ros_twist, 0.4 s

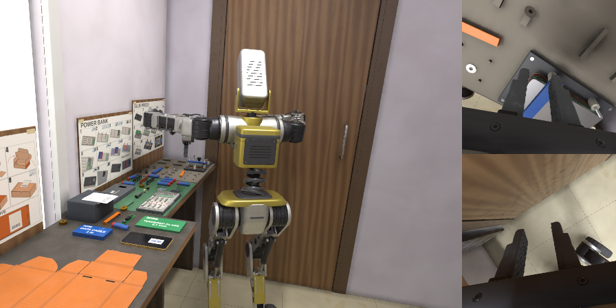R 384 -125 124, 28 -27 -92, -68 -74 1, 31. L 476 250 92, 0 0 -100, 100 -2 0, 26. Base. Camera -1261 397 515, 95 -23 -23, -22 -97 7

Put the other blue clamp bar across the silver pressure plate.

right_twist: {linear: {x: 0.000, y: 0.000, z: 0.000}, angular: {x: 0.00, y: 0.00, z: 0.00}}
right_gripper: {position: 0.031}
left_twist: {linear: {x: -0.037, y: 0.094, z: 0.000}, angular: {x: 0.00, y: -0.01, z: 0.71}}
left_gripper: {position: 0.026}
cmd_vel: {linear: {x: 0.000, y: 0.000}, angular: {z: 0.000}}
